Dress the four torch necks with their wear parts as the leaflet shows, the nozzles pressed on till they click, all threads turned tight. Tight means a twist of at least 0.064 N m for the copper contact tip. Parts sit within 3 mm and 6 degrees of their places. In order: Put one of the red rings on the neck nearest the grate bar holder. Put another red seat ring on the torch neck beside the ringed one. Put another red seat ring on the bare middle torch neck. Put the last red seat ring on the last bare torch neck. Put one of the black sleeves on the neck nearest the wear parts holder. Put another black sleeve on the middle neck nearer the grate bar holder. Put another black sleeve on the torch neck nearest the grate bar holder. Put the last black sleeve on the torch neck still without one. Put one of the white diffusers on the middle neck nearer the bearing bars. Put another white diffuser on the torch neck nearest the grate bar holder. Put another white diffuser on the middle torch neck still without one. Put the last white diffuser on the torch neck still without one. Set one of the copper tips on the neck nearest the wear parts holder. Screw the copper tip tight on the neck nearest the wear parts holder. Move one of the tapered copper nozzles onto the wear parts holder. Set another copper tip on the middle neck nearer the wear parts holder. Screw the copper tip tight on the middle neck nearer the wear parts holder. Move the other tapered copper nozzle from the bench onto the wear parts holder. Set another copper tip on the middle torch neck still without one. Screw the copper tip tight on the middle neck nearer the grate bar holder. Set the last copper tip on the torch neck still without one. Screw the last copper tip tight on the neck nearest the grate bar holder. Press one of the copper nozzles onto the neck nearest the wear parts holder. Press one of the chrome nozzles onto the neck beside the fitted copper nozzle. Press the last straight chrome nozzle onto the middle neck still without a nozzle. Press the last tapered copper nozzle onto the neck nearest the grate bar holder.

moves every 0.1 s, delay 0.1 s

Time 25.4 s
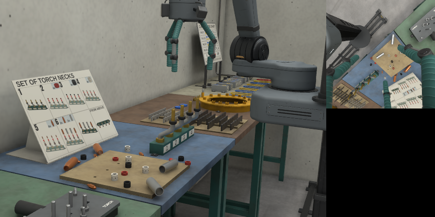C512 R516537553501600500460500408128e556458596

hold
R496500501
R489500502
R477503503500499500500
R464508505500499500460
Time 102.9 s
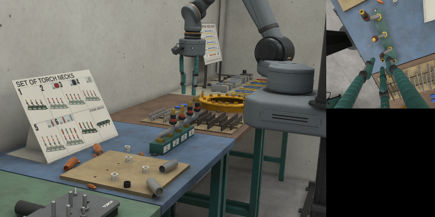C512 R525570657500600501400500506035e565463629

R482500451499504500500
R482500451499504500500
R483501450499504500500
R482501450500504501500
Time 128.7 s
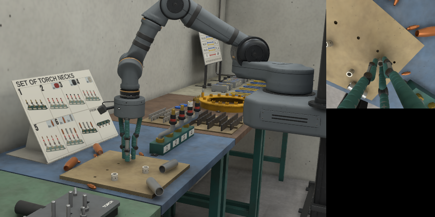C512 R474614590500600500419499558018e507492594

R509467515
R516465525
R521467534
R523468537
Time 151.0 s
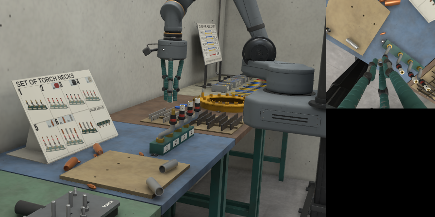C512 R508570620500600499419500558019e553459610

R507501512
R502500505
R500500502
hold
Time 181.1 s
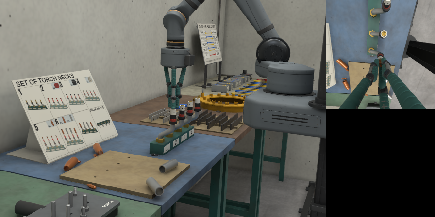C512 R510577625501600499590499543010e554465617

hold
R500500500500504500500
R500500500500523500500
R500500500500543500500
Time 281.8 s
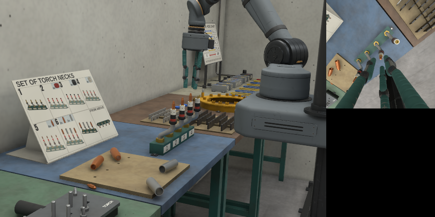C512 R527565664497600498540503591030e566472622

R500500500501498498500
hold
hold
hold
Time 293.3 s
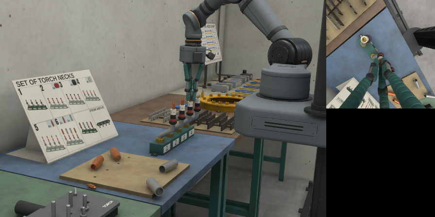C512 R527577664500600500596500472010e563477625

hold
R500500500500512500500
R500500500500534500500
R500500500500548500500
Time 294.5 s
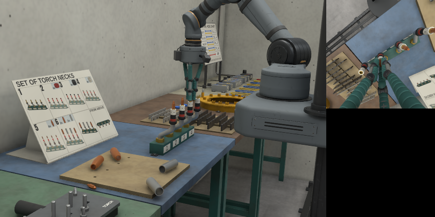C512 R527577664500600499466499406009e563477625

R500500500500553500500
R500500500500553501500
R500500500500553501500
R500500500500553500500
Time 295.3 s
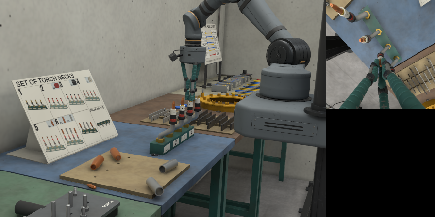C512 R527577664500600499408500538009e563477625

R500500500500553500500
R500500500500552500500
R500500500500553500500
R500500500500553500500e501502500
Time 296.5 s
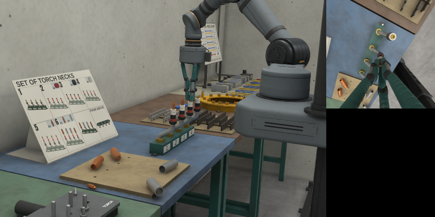C512 R527577664500600499572501569009e562476625

R500500500500499500510
R500500500500499500508
hold
hold
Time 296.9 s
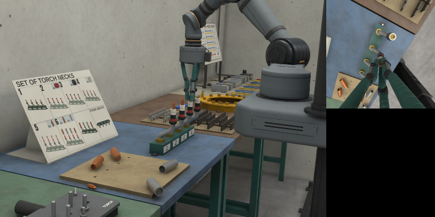C512 R527577664500600499572501570014e562476625

R500500500500488500500
R500500500500467500500
R500500500500452500500e502503500
R500500500500448500500
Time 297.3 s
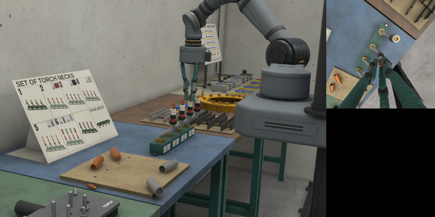C512 R527577664500600499554501584017e562476625

R501500500500448500500
R500500500500447500500
R499500500500447500500
R500500500500447500500
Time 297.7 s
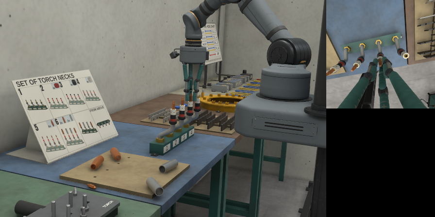C512 R527578664500600500477500597017e563477625

R501500500500447500500
R501500500500447500500e502502500
R500500500500446500500
R500500500500447500500
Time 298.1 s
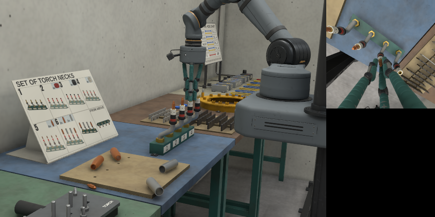C512 R527577664500600500414500551017e563477625

R499500500500447500500
R499500500500447500500
R500500500500447500500
R501500500500447500500e502504501
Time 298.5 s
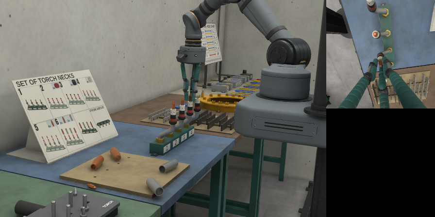C512 R527577664499600500404499473017e563477625

R501500501500447500500
R500500500500447500500
R499500500500448500500
R499500500501448500500
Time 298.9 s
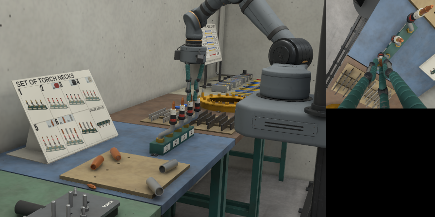C512 R527577664499600499453499412017e563477625

R500500500501447500500
R501500500500447499500
R501500500500447499500
R499500500500447500500
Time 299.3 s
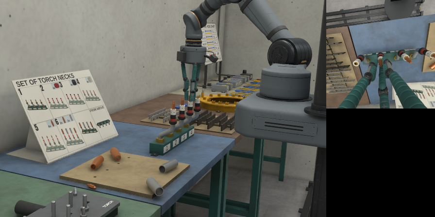C512 R527577664499600500531500405017e563477625

R500500500500447500500e502503500
R500500500500447500500
R500500500500459500500
R500500500500480500500
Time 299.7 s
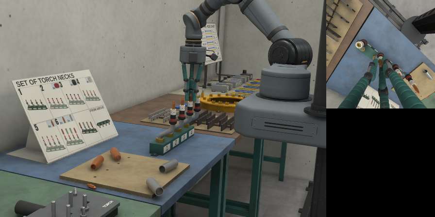C512 R527577664499600499590500456017e563478625

hold
hold
R500500500500500500483
R500500500
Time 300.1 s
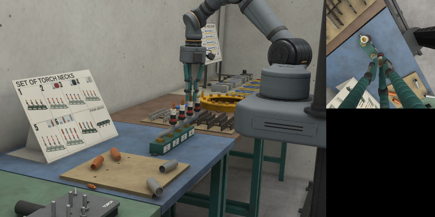C512 R527577664499600499596501473017e563477625

hold
hold
hold
hold
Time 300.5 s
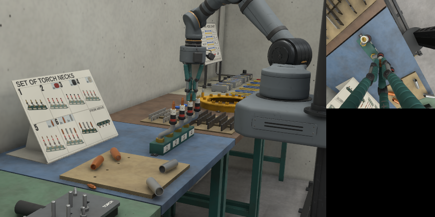C512 R527578664499600499596501473009e563477625

R500500500500504500500
R500500500500523500500
R500500500500543500500
R500500500500551500500
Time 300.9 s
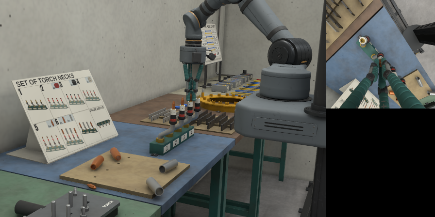C512 R527578664499600499591501459009e563477625

R500500500500552500500e501502500
R500500500500553500500
R500500500500553500500
R500500500500553500500
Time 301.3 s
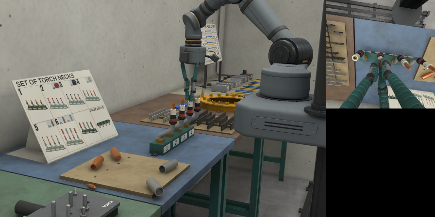C512 R527578664499600500535500406009e563477625

R500500500500553501500
R500500500500553501500
R500500500500553500500
R500500500500553500500e501503500
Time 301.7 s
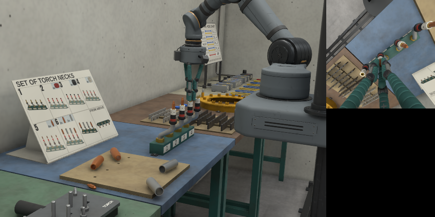C512 R527578664499600500457500410009e563477625

R500500500500553501500
R500500500500552501500
R500500500500553500500
R500500500500553500500
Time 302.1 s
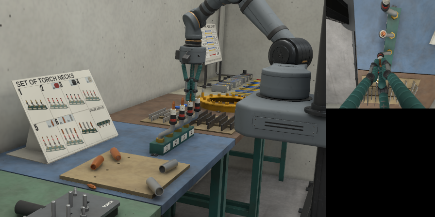C512 R527578664500600500405499469009e563477625

R500500500500553500500
R500500500500553500500
R500500500500553500500e502502499
R500500500500553501500
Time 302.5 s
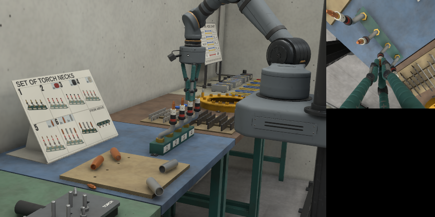C512 R527578664500600500412500547009e562477625

R500500500500552501500
R500500500500552500500
R500500500500553500500
R500500500500553500500
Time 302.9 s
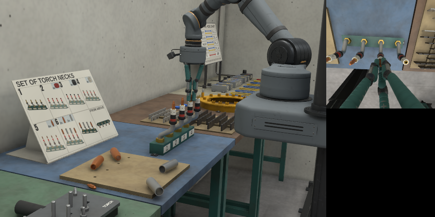C512 R527578664500600499472500596009e563477625

R500500500499553500500e501502501
R500500500499553500500
R500500500500549500500
R500500500500531500500
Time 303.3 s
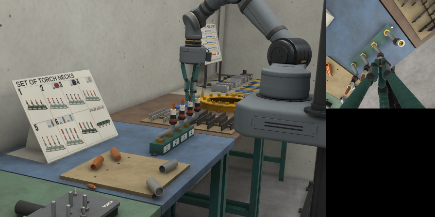C512 R527578664499600499550501587009e563477625

hold
hold
R500500500500500500500
hold
R500500500500500500510
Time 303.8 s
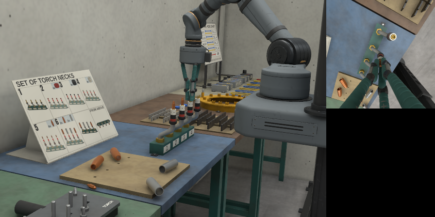C512 R527578664499600499572501570009e563477625

R500500500500500500508
hold
hold
R500500500500496500500
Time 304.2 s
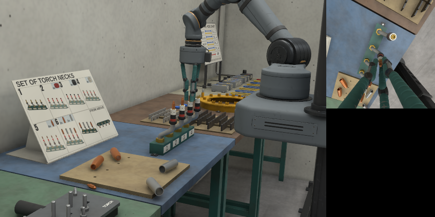C512 R527578664499600499572501570017e563477625

R500500500500478500500
R500500500500458500500
R500500500500449500500
R500500500500447500500e501502500
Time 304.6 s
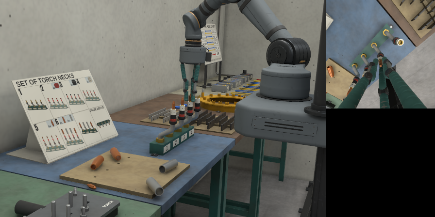C512 R527578664499600499536501593017e562477625

R500500500500447500500
R501500500500447500500
R500500500500447500500
R500500500500447500500
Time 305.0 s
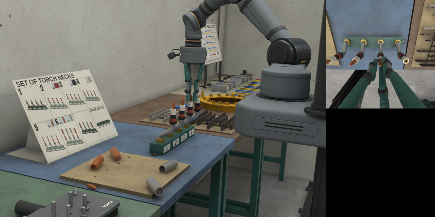C512 R527578664500600499457501591017e563477625

R500500500500447500500
R500500500500447500500e502502499
R500500500500447500500
R500500500500447500500
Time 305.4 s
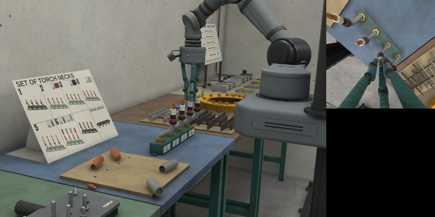C512 R527578664500600499405500532017e563477625

R499500500500447500500
R500500500500447500500
R500500500500447500500
R500500500500447500500
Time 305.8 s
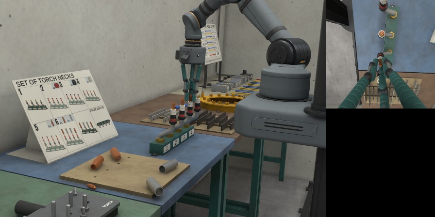C512 R527578664500600500411500454017e563477625

R500500500500447500500e502502500
R500500501500447500500
R501500500500447500500
R500500500500448500500
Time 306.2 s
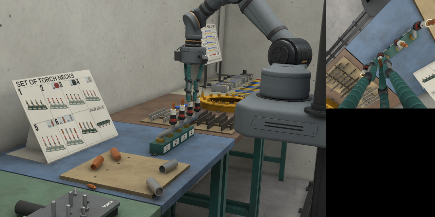C512 R527578664499600500472499404017e563477625

R500500500500448500500
R500500500500447500500
R500500500501447500500e501503500
R500500500501447500500
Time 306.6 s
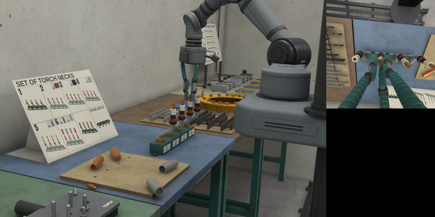C512 R527578664499600499549500413017e563477625

R500500500500447500500
R500500500500450499500
R499500500500469499500
R500500500500490500500
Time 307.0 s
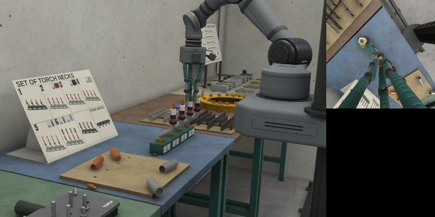C512 R527578664499600499595500470017e563477625

hold
hold
R500500500500500500500
R500500500500500500483
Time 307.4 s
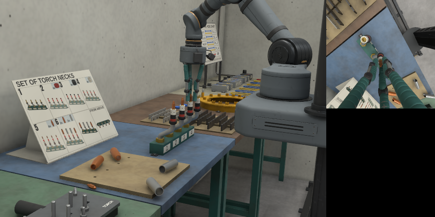C512 R527578664499600499596501473017e563477625

R500500500
hold
hold
hold
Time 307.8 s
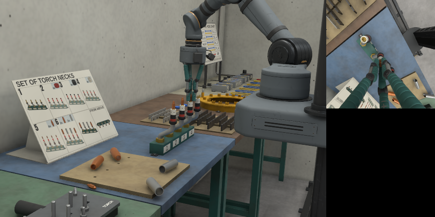C512 R527578664499600499596501473009e563477625

hold
R500500500500503500500
R500500500500522500500
R500500500500543500500
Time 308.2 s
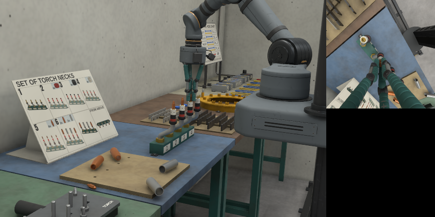C512 R527578664499600499594501467009e563477625

R500500500500552500500e501503500
R500500500500553500500
R500500500500553500500
R500500500500553500500
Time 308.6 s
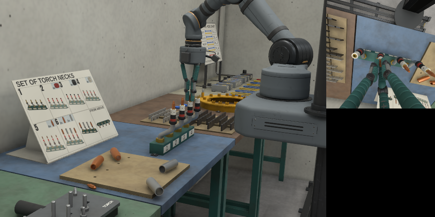C512 R527578663499600500544500410009e563478625

R500500500500553500500
R500500500500553501500
R500500500500554501500
R500500500500554500500e501503500
